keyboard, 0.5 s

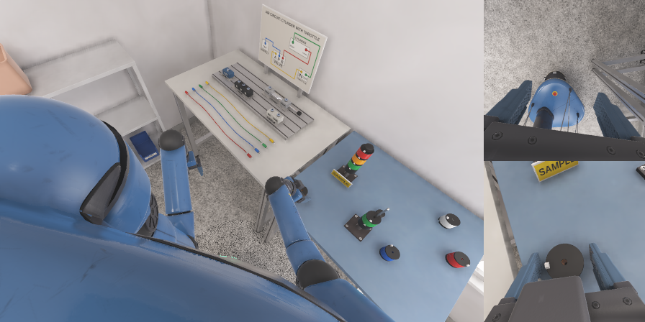R 259 837 387, 63 73 26, 39 0 -92, 74. L -214 735 409, 0 100 3, 95 -1 31, 94. Base. Camera 866, 0 84 54, 100 0 0

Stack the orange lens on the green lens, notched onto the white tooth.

R> d1 f1 w1 x35
